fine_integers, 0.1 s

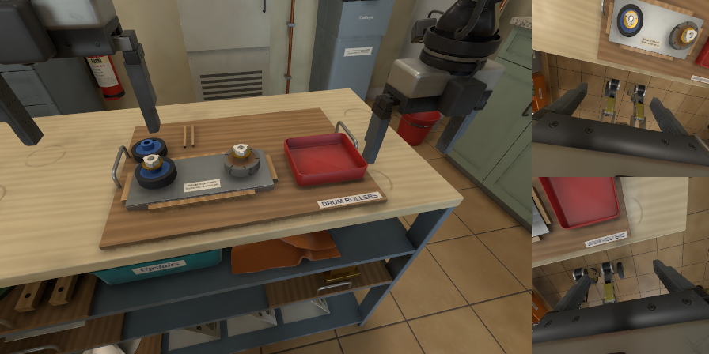R 374 -276 163, 0 0 -100, 0 -100 0, 110. L 385 119 243, 0 0 -100, 0 -100 0, 110. Base. Camera 120 -15 387, 72 -14 -68, -19 -98 0
37401,-27610,16333,31410,-6,21,11000,38505,11900,24278,31397,9,14,11000,0,0,0

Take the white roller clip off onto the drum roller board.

37384,-27692,16241,31417,-6,5,11000,38583,11800,24275,31408,10,-2,11000,1938,-94,-903
